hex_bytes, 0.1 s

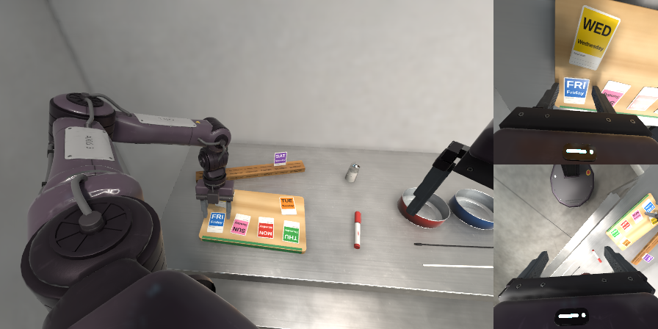R 242 225 128, 0 100 0, -65 0 76, 110. L -98 639 454, -2 97 -22, 100 0 -7, 64. Camera 676, 0 68 73, 100 0 0

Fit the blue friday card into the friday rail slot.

80080080080080080000080480181B8008008006B0
